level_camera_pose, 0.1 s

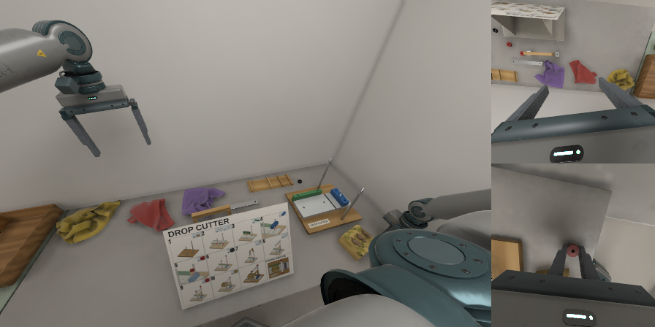R 611 734 322, 0 100 0, 27 0 -96, 29. L -380 285 425, 0 100 0, -89 0 -46, 128. Base. Camera 1570, 0 64 76, 100 0 0
R653683331500600500527500404029 L405571356500600500411500454128 B500500500

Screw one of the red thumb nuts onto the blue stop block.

R653682331500600500527500404016
